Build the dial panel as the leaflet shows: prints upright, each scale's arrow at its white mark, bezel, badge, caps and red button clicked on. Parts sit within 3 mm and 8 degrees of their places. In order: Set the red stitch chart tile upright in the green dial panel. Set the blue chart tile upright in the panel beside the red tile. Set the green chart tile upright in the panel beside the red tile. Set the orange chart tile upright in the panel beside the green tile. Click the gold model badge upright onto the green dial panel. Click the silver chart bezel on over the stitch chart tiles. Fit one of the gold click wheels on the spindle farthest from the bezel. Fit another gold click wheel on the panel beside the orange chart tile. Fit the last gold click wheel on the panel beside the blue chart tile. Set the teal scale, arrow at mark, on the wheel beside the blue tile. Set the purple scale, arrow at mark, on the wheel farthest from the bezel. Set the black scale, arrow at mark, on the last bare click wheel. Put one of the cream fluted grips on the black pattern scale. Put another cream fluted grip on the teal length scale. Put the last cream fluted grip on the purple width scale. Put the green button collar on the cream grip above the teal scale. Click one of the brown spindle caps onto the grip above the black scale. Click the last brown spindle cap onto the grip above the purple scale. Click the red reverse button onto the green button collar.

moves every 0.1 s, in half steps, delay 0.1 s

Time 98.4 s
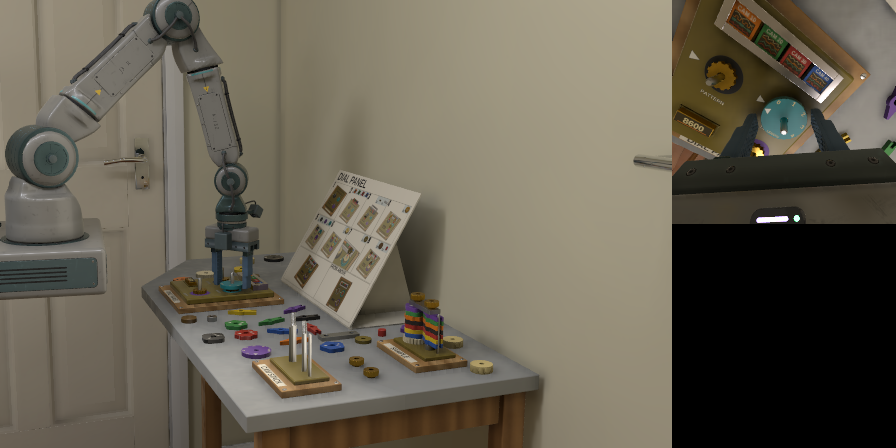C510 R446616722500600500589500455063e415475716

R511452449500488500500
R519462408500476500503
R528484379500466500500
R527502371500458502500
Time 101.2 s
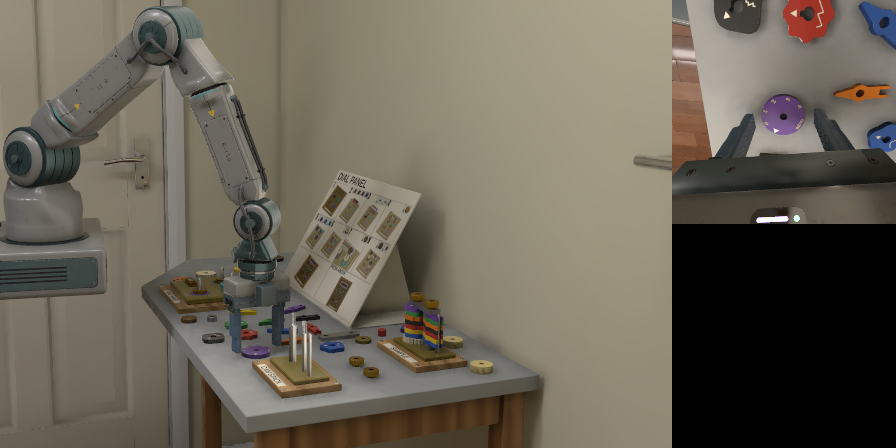C510 R466624633500600500584500554070e427487643

R500508500
R500504500
hold
R500500500500500500460
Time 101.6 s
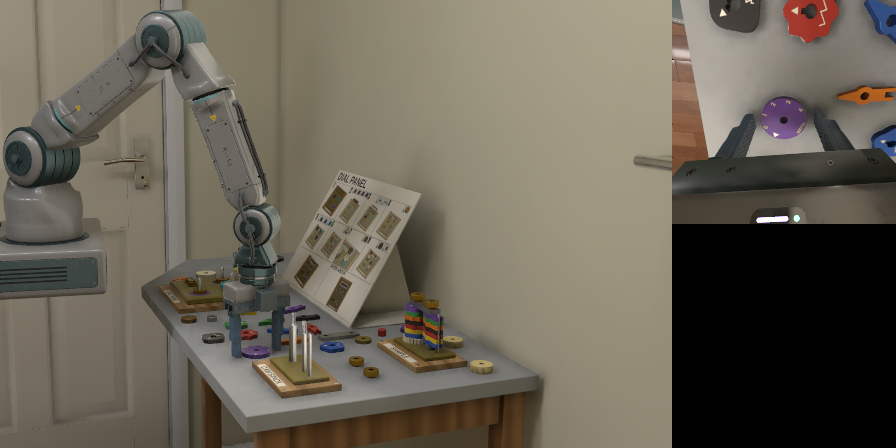C510 R466625633500600500584500554070e428488642

R500500500500500500460
R500500500500500500460
R500500500500500500490
R500500500500500500490
R500500500500500500490
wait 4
R499480506500502500500
R492460519500508500500
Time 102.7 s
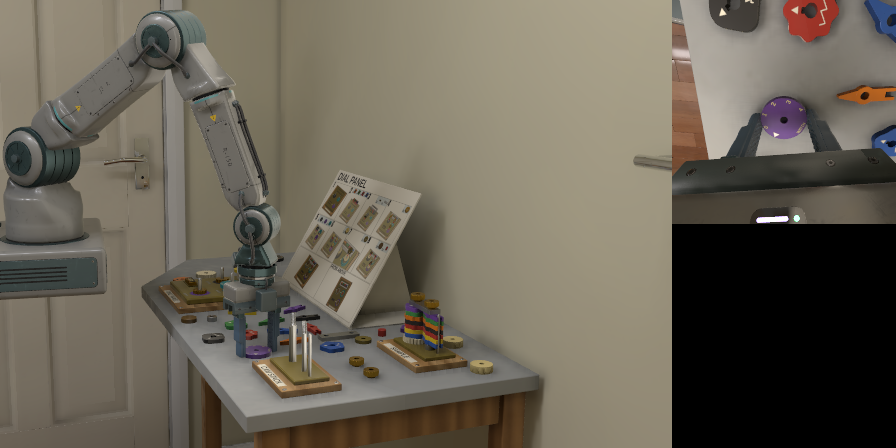C510 R466625633500600500584500554053e427487643

R475452557500536500500
R457460595500566500500
R451470615498590500500e495450615
R451476611498600502500e494458617
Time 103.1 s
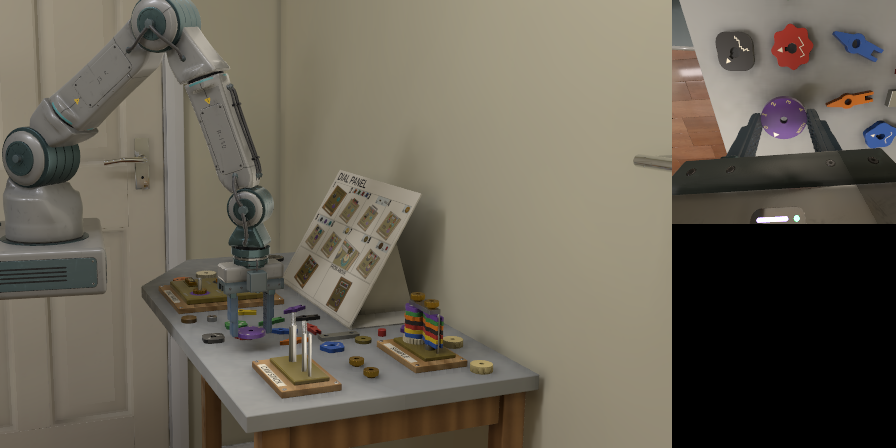C510 R460616646501600500597499526053e425476658

R454480603500604502500e489468608
R457480597500604500500e483472596
R459482593500604500500e479474593
R459482591500604500500
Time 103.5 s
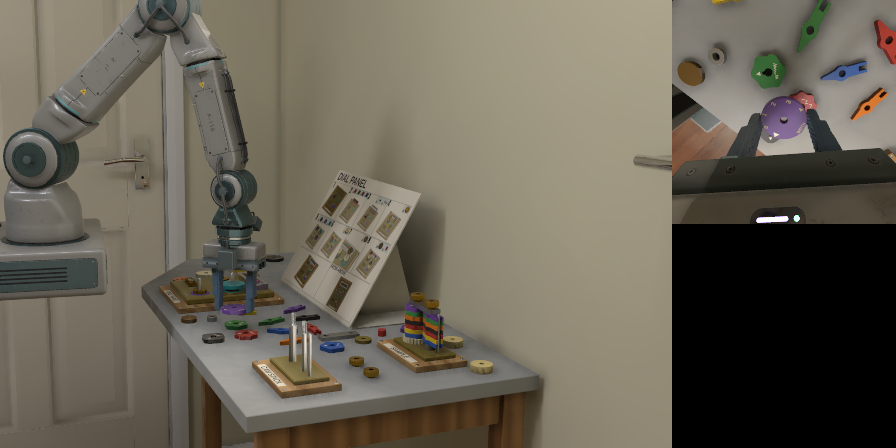C510 R451612667501600500590499456053e421470678

R461484588500606500500
R461482588500606500500
R461484590500604500500
R459482594500604500500
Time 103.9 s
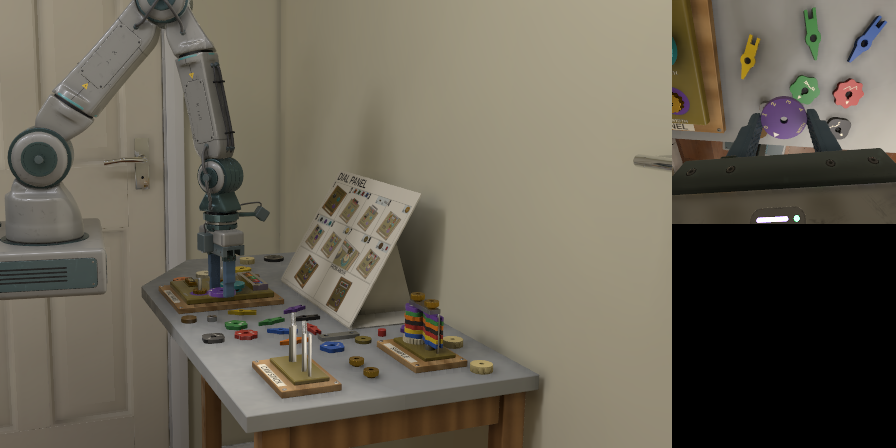C510 R443609684500600500537500407053e414467697

R456480601500604500500
R454482607502602500500
R456490603502586500500
R463500588500568500500
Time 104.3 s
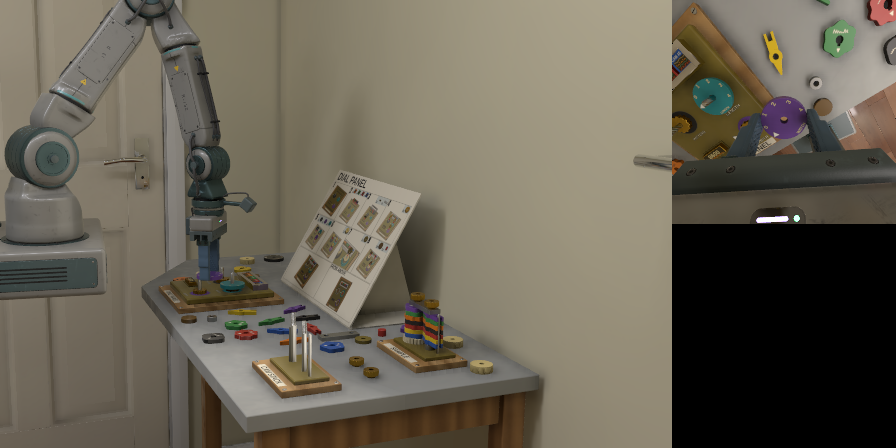C510 R434605705500600500468500405053e401465716

R474512559500544500500
R487518531500526500500e497516532
R495514509e507510513
R498506502e504504504
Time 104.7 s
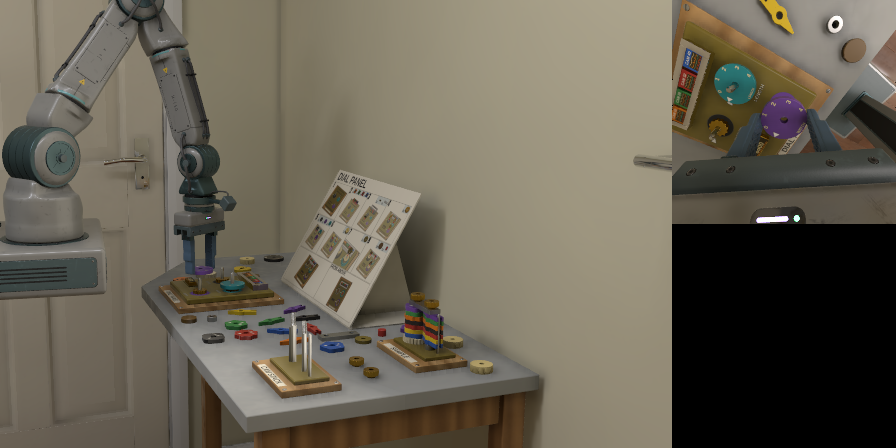C510 R429608715500600500443500418053e398467724

R498502500500500500500e502502498
hold
hold
hold
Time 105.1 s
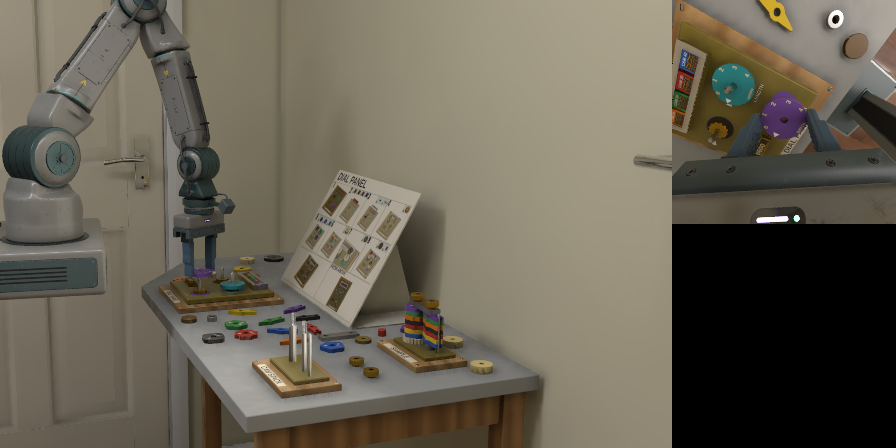C510 R429608715500600500442500418053e398468723

R500502502500502500500
R498506502
R498506502500502500500
R498506500
R500506500
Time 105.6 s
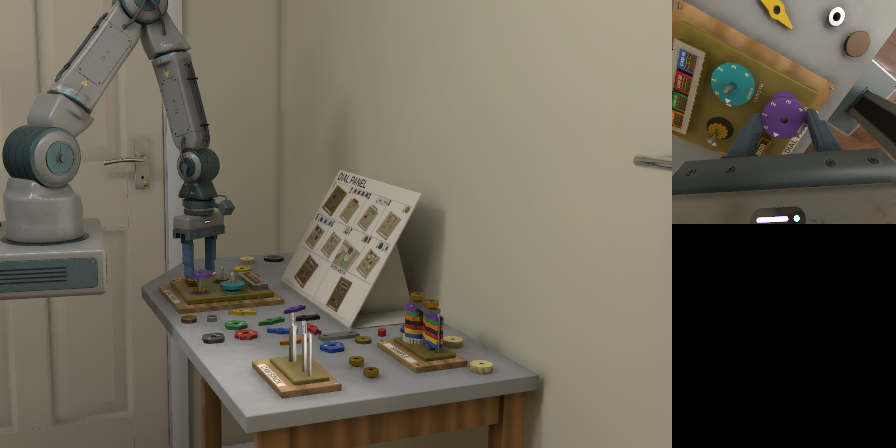C510 R429609716500600500441500419053e399468724

R500510500
R500516500
R500522500
R500526500
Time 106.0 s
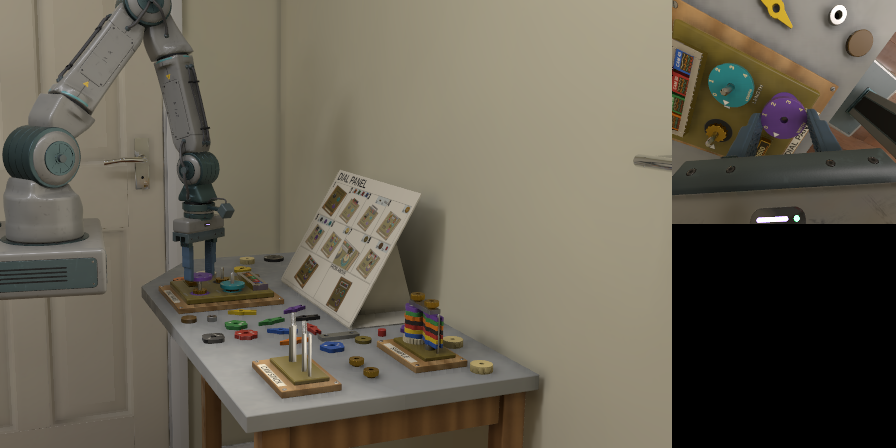C510 R429612716500600500441500419053e402470723

R500524500
R500518500
R500510500
R500506500
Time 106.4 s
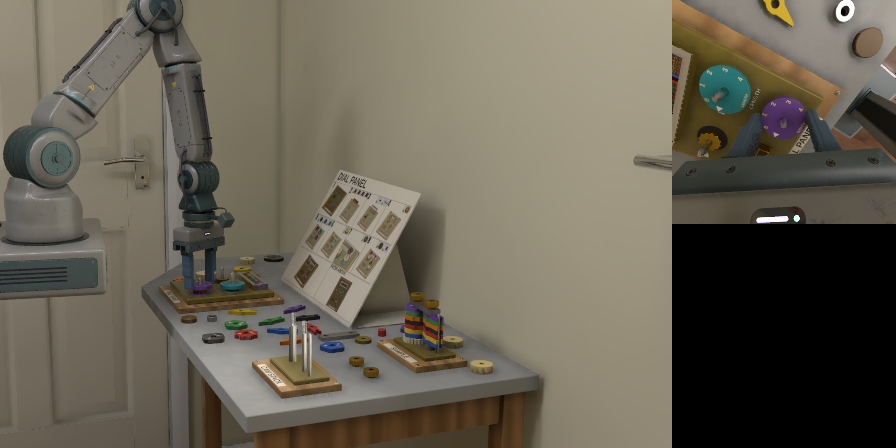C510 R429616716500600500441500419053e407472722

hold
R500500500
hold
hold
R500500500500500500510
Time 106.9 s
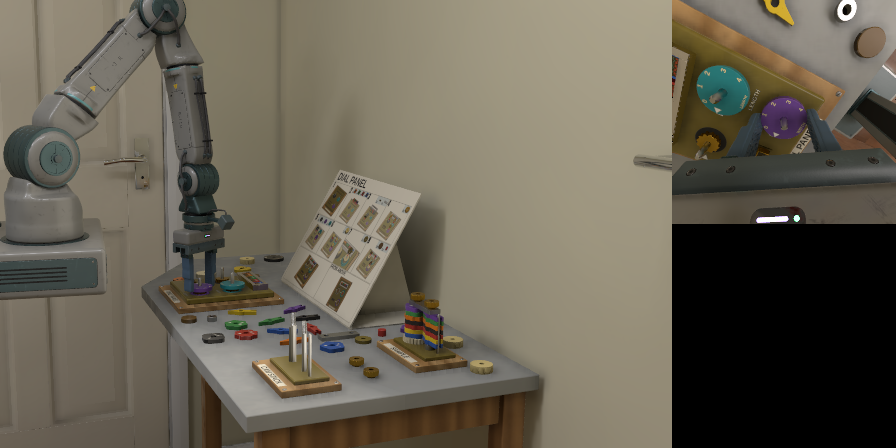C510 R429617716500600500441500419053e408473721

hold
hold
hold
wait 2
R500478502
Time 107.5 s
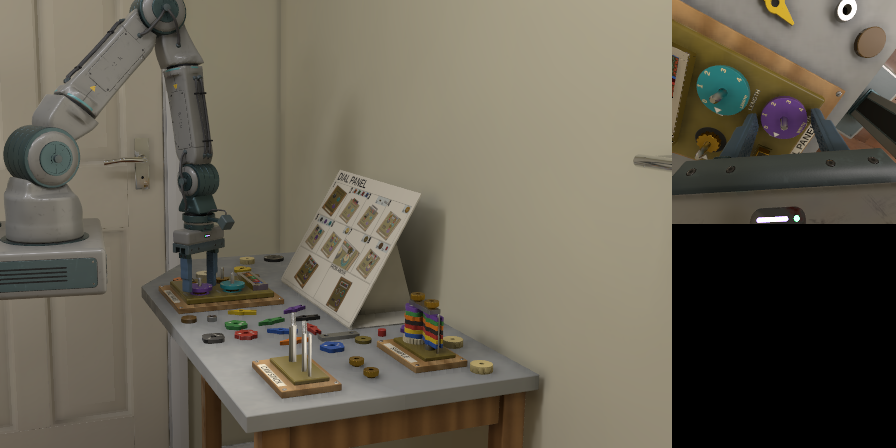C510 R429617716500600500441500419063e408473721

R501456512502496500500
R500438544502482500500
R500438580500468500503
R501456610498454500500
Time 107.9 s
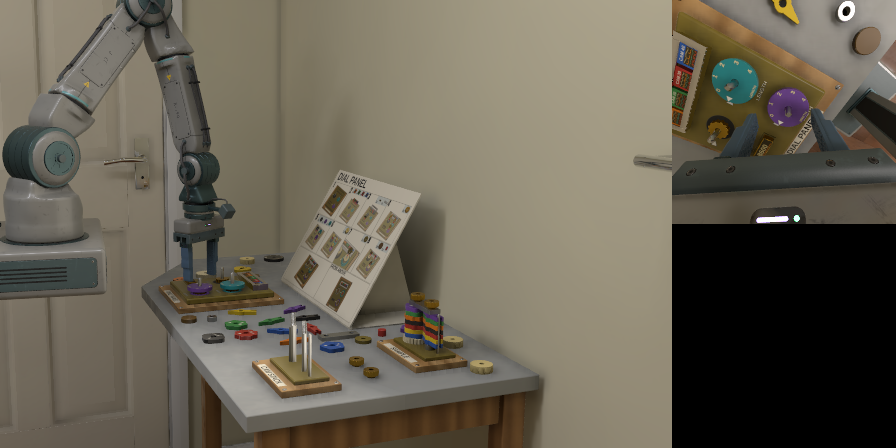C510 R429608721500600501448501415063e393467727

R498482625498446500500e437514556
R501502631500438500500e464528558
R501512633500434500500
R501518633500430500500
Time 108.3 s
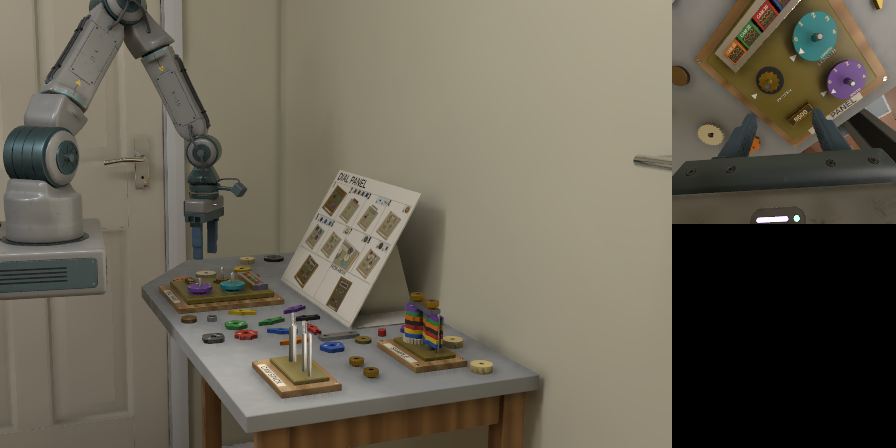C510 R429604746500600500484500401066e383471738

R501522631502428500504
R501522631502426500500
R501520631502424500500
R499520631500424500500
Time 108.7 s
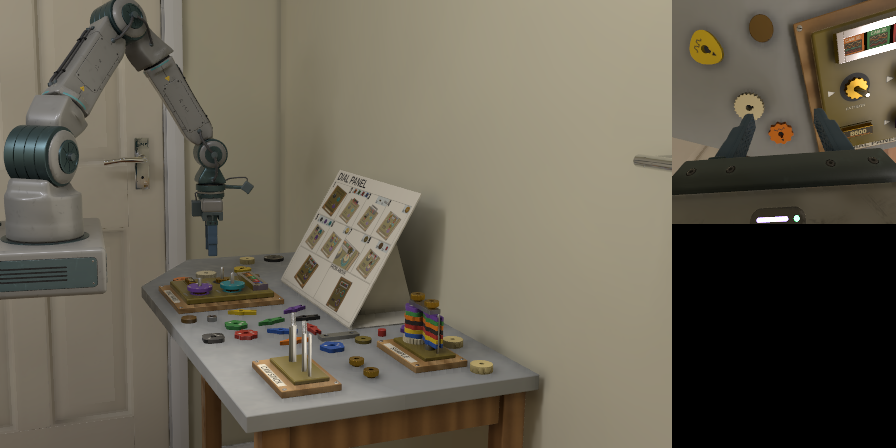C510 R428608772500600500534500406070e383480747

R501522631500426500500e505560546
R501522631502430500500e507566546
R499522631502434502500e511572545
R501520631502440500500
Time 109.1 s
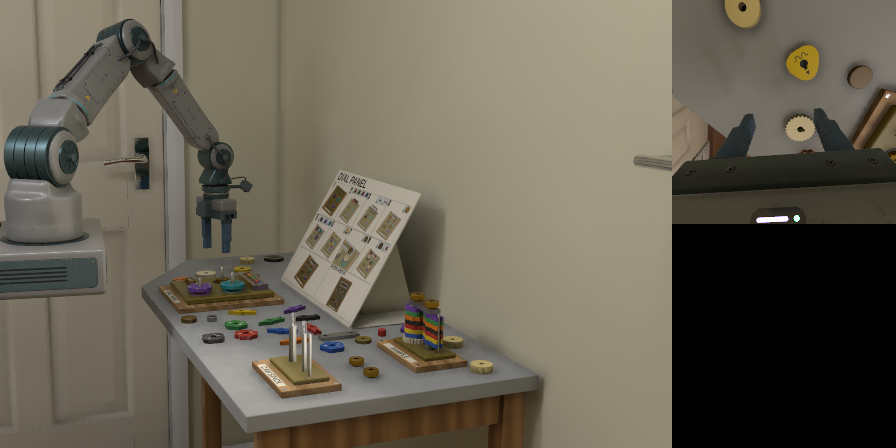C510 R428613799500600500575500434070e384493757

R501522627502446500500
R501520614502456500500
R501516594502466500500
R501510566502480500500
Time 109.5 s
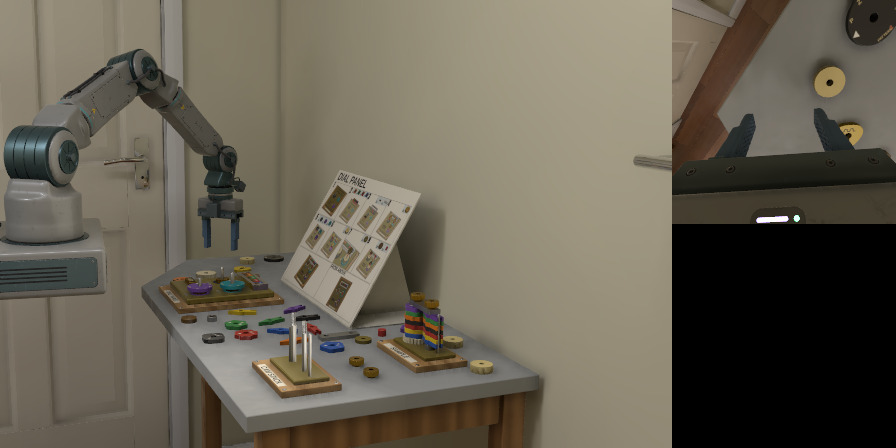C510 R428617823500600500593500464070e387510764

R500506542502490500500
R500502520500496500500
R501500506
hold
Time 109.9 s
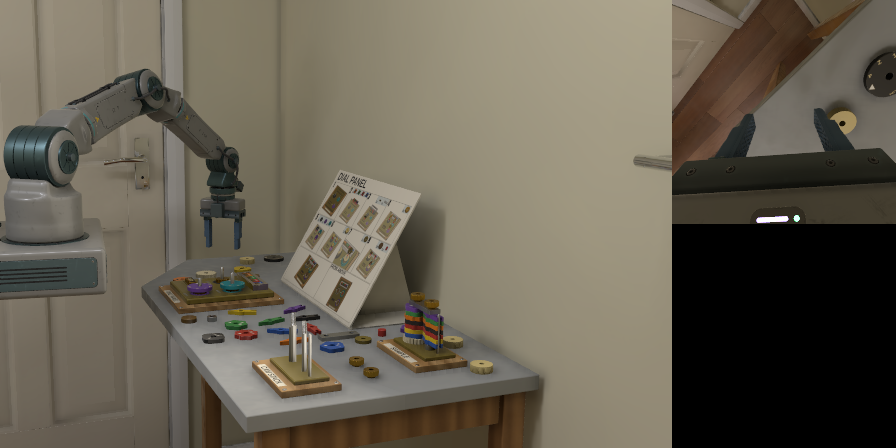C510 R428618831500600500596500472070e388516766

hold
hold
B501500499
B510500495
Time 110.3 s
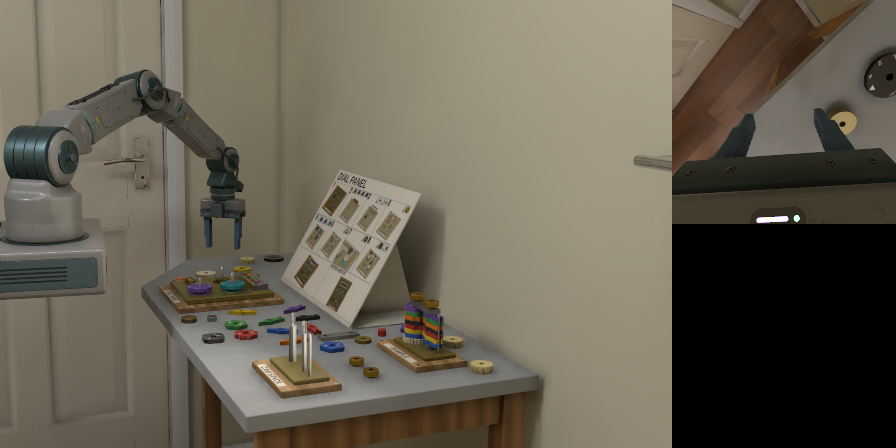C510 R428618831500600500596500471070e388515766

B526500487
B542499479
R508504499 B549499473
B546499475
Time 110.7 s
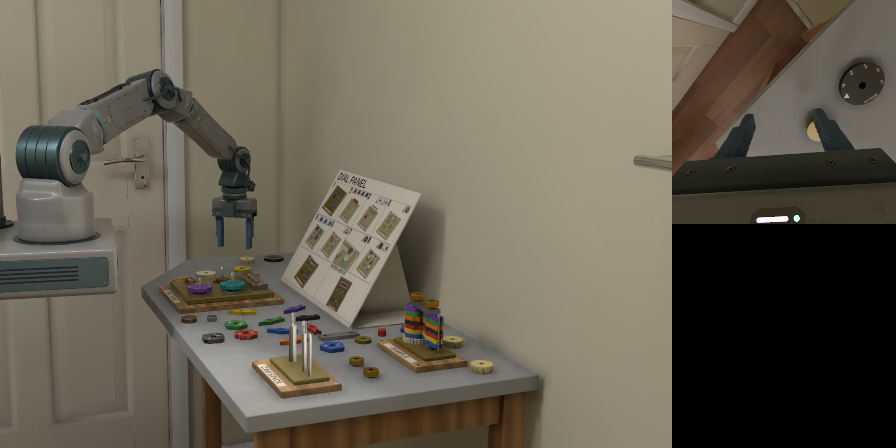C510 R444618830500600500595500468070e406515767

B534499483
R494498501 B517500493
hold
hold
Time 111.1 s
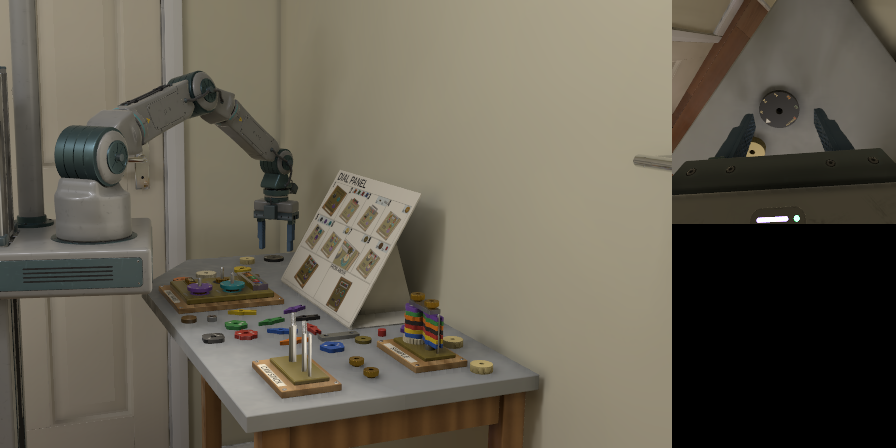C510 R464618828499600500593501463070e418515767

hold
hold
hold
hold
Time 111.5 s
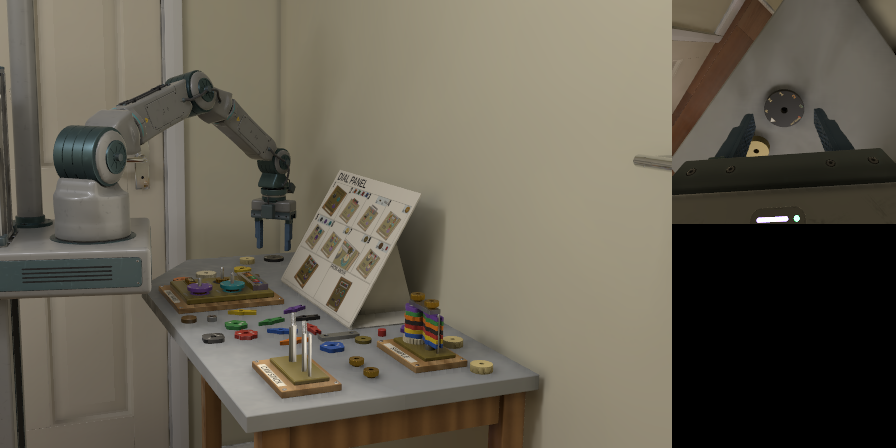C510 R462618829500600500593500464070e417515767

R500508500
R500518500
R500528500500502500500
R500528500
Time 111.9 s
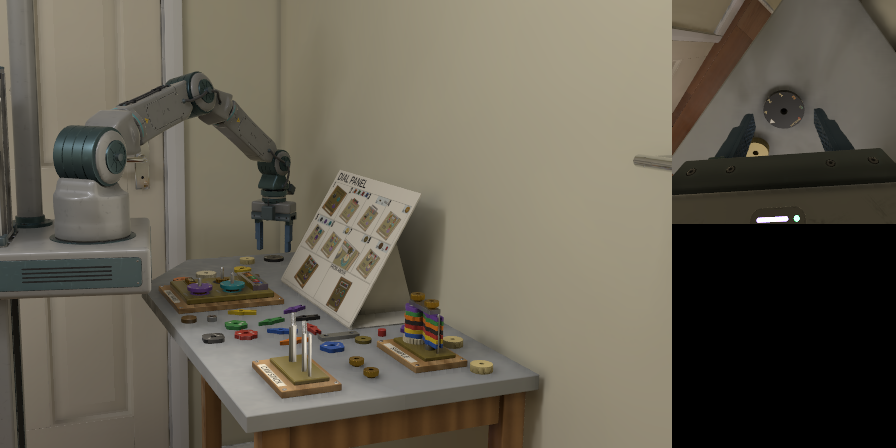C510 R462620829500600500593500464070e417517768

R500524498
R500514500
R500508500
hold
